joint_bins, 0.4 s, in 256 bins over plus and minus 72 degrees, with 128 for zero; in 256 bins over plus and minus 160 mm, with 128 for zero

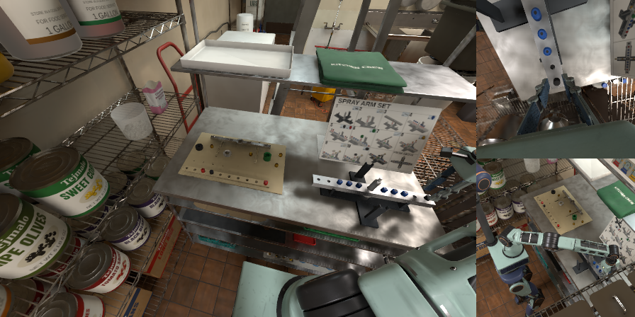R joints 62 59 36 59 -32 72 -120, 490 -456 120, 0 0 -100, 100 0 0, 33. Torso joints 424. Base. Camera -3 153 678, 65 16 -75, 24 -97 0

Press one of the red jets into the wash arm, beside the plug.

130 107 132 161 132 118 143 62 128 128 128 128
